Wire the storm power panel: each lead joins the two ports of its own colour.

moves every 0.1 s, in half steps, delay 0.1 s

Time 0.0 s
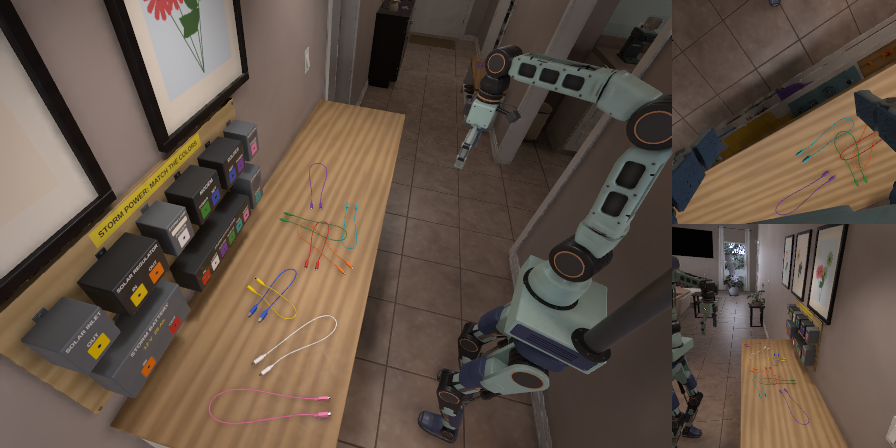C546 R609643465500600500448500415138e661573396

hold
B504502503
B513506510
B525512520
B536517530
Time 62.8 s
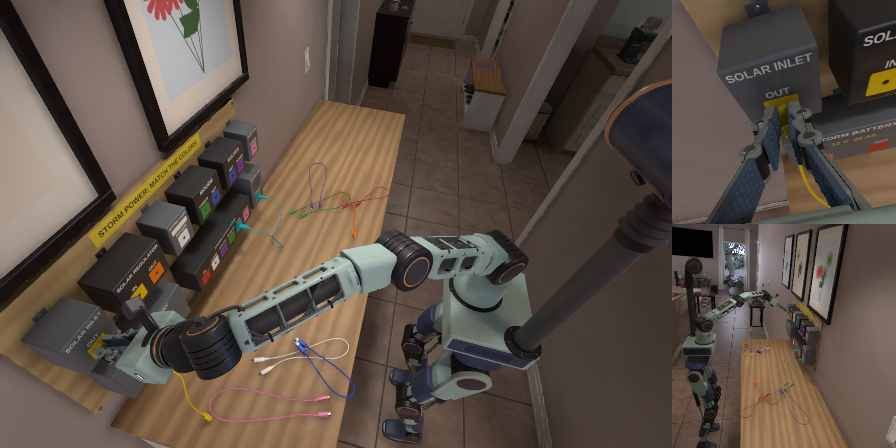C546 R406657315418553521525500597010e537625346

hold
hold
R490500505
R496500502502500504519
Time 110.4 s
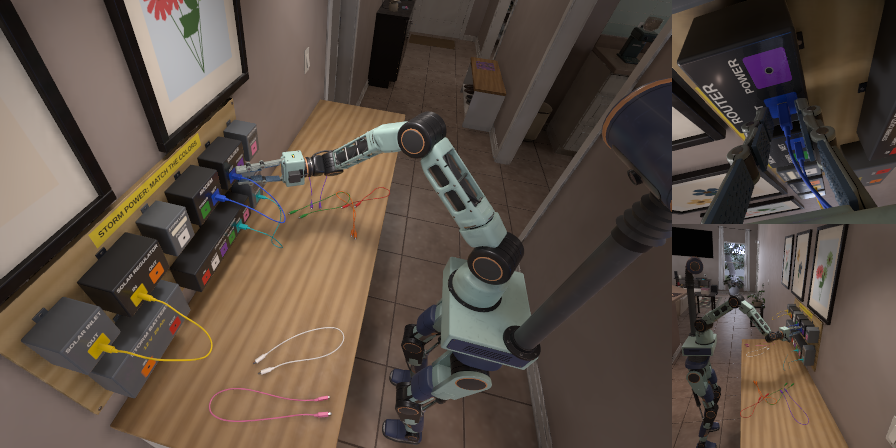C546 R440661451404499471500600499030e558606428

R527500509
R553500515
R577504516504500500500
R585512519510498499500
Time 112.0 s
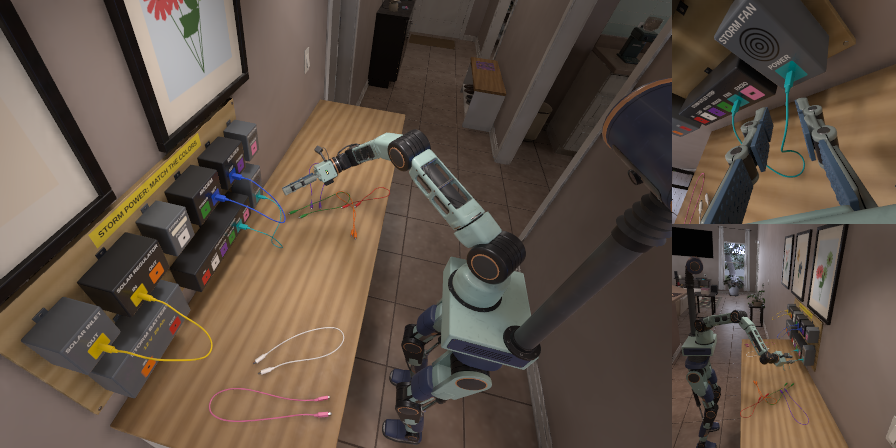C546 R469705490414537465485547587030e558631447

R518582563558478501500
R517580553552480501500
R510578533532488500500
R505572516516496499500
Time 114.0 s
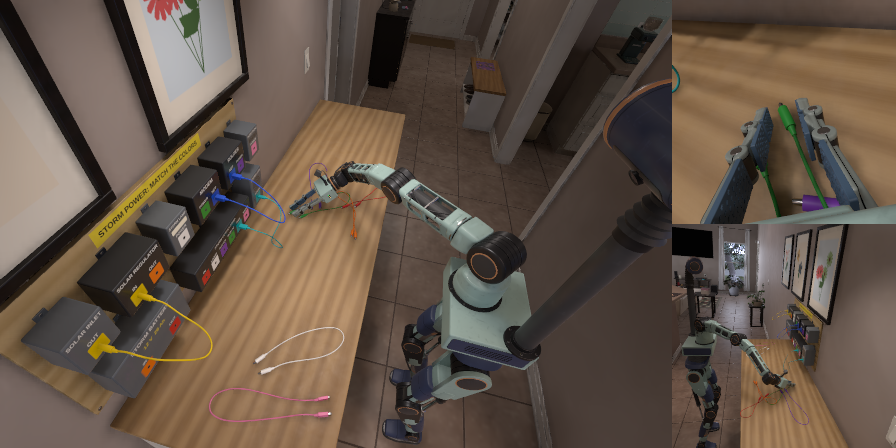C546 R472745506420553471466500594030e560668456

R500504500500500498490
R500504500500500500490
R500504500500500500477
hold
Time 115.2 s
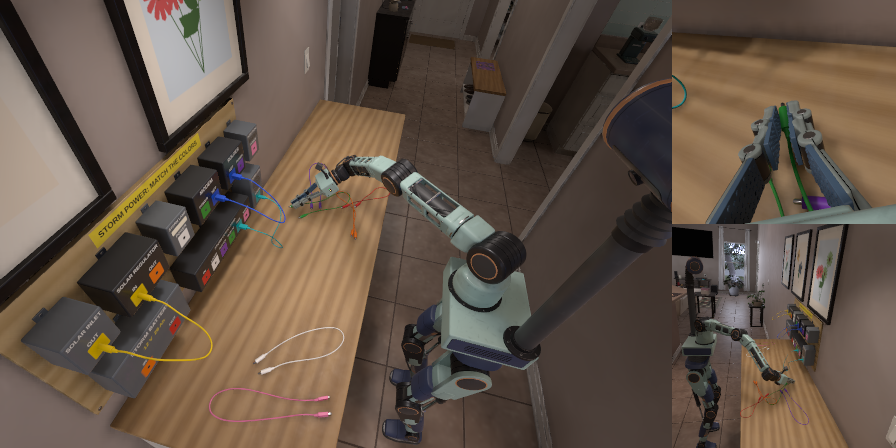C546 R474734511418553477473500596010e560656455

R533452580500532500500
R537454586500534500500
R543454586500534500500
R547452583500534498500
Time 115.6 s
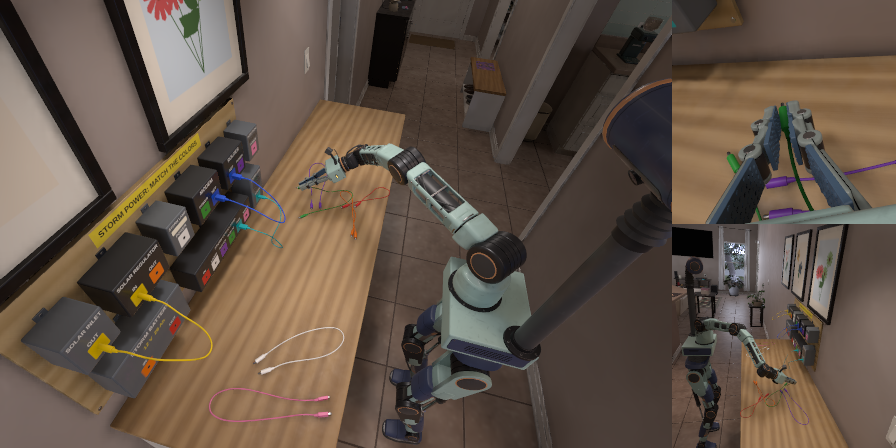C546 R481725527415553494494501600010e562649456

R552450577500532496500
R554448573500530496500
R558450573500528494500
R558446569500528494500
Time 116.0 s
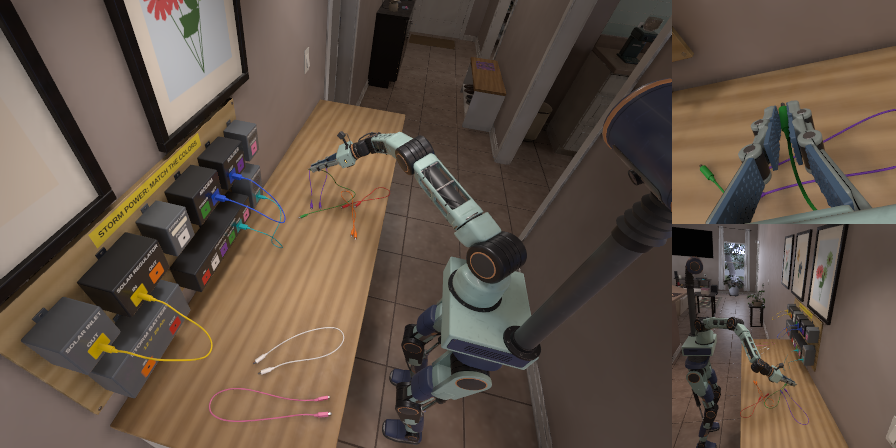C546 R495712545418555516520501598010e567638456

R556442563500528494500
R551438551500528494500
R545432544498526494500
R542426534498524492500
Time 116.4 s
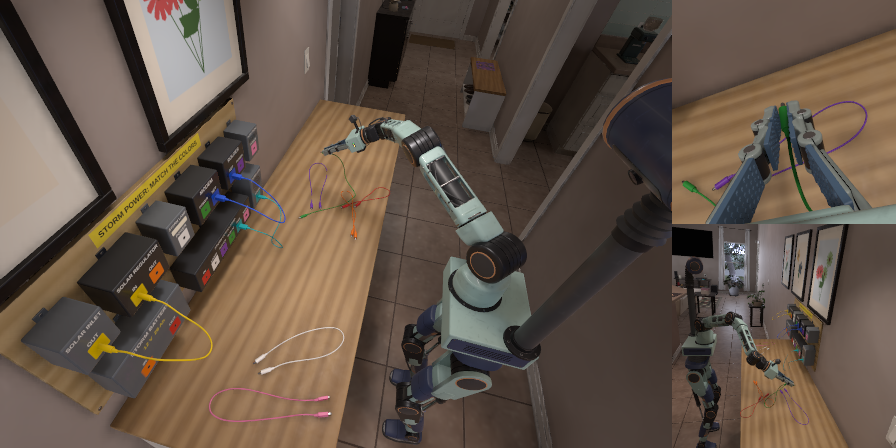C546 R506698557426559532540501592010e569628454

R537424524495522490500
R533418514496522492500
R530412506496522492500
R530406500495522490500
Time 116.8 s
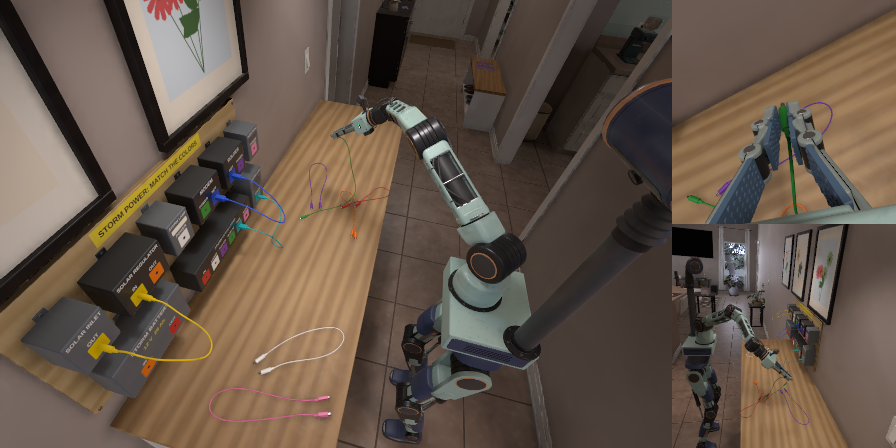C546 R514680561436564542555502583010e568617447

R528408498495520490500
R528410500493520490500
R528408500493520490500
R522428499496516492500
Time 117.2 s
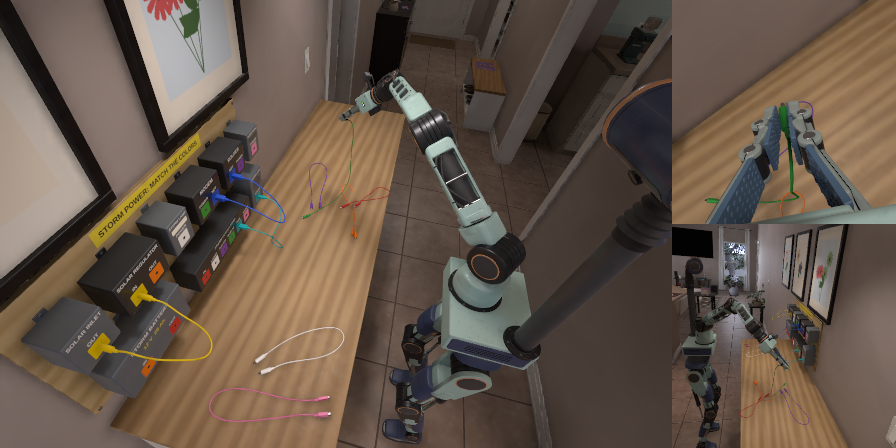C546 R521660561447570548568501574010e567610440

R510466499
hold
hold
hold
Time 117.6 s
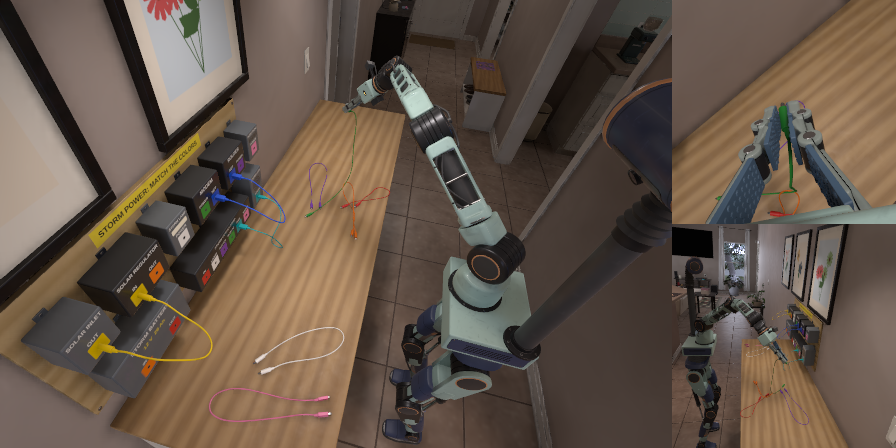C546 R522655561450572549570500571010e567609440

hold
hold
hold
hold
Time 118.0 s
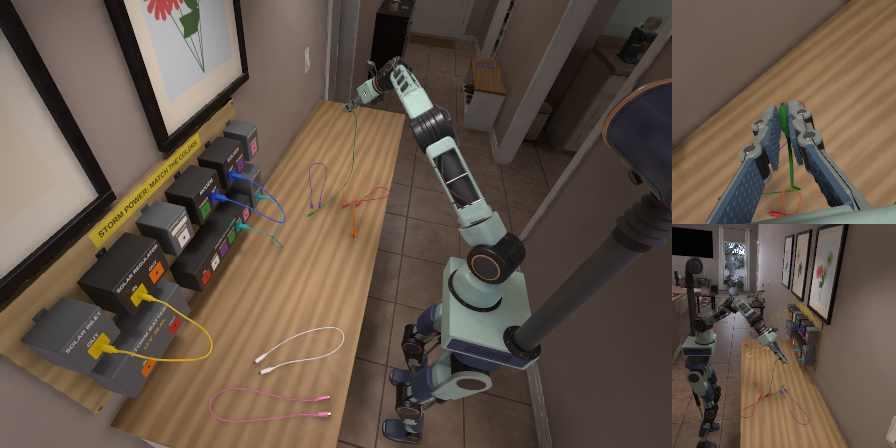C546 R522655561450572549570500571010e567609440

R502474496502504502500
R504446494502506502500
R505434490502508502500
R506440492504508502500
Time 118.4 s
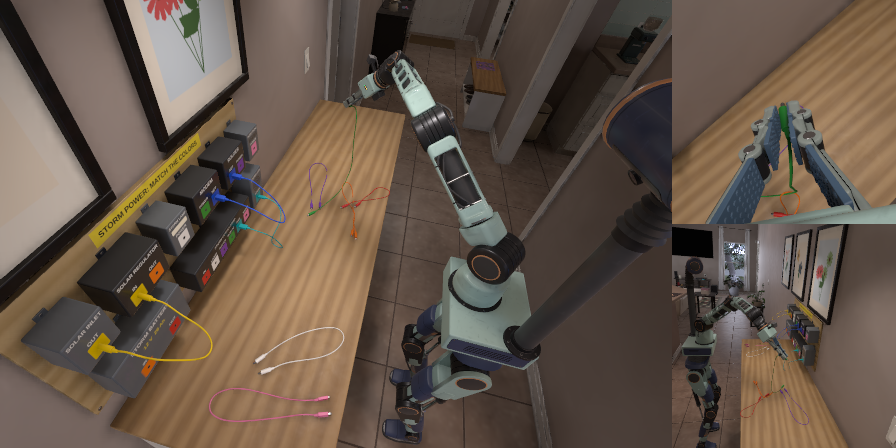C546 R523646559451570552573500569010e567606437

R506438494504508504500
R506438492504506504500
R506438494504506502500
R506438494504508502500
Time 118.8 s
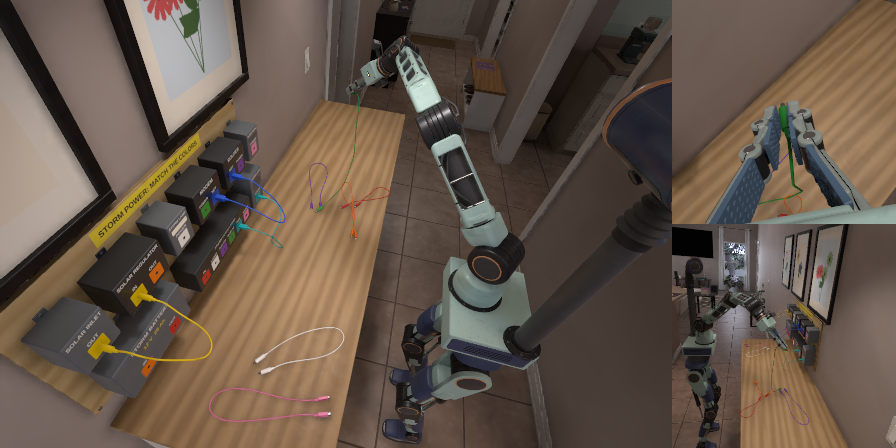C546 R524634558452568556576500565010e568602433

R506438494504508504500
R506440492504508504500
R506440492502508502500
R506440494502508502500
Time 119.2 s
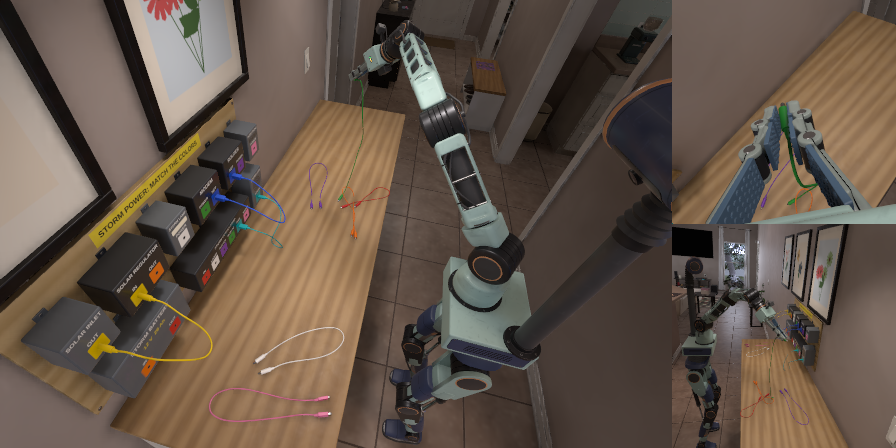C546 R526621556454565561580500560010e569599430

R506440494504506504500
R506440494504506504500
R506438492504508502500
R506440494504508502500
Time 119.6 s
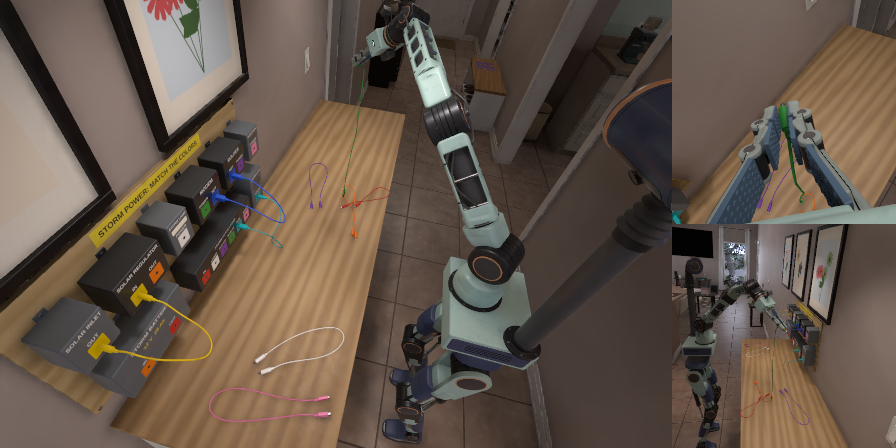C546 R527605554457562565584500555010e571597430

R504438494504508504500
R506442494504506504500
R504466496502504502500
hold
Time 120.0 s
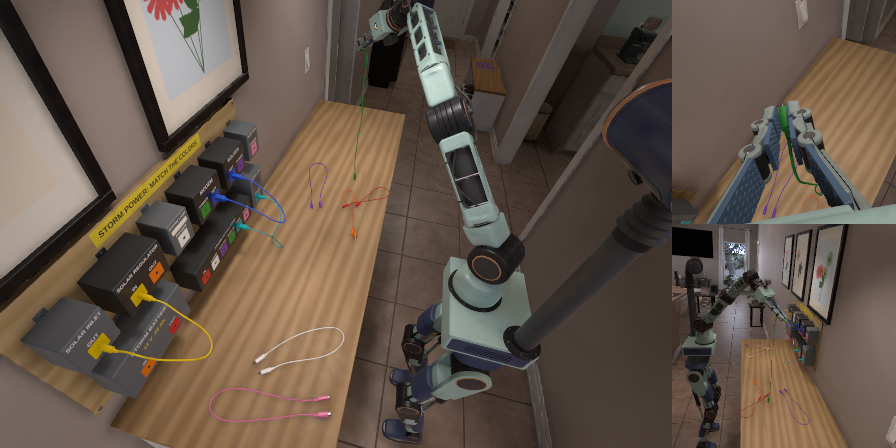C546 R528594553459560569586500551010e573597431

hold
hold
hold
hold
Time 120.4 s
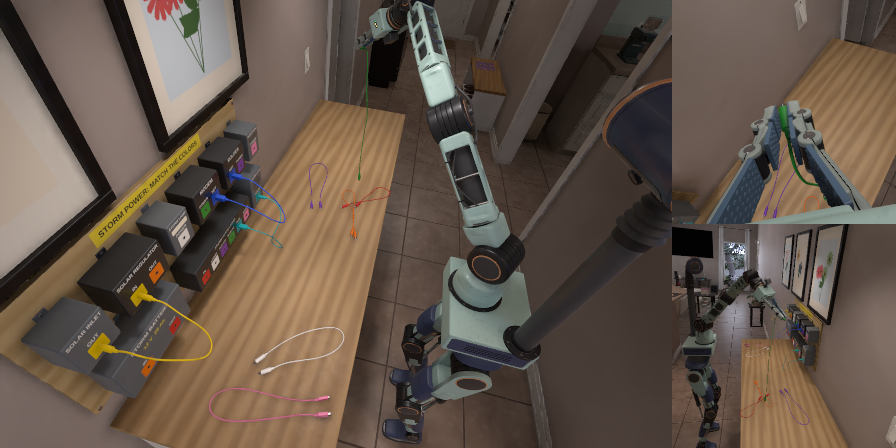C546 R528594553459560569586500551010e573597431

hold
hold
hold
hold
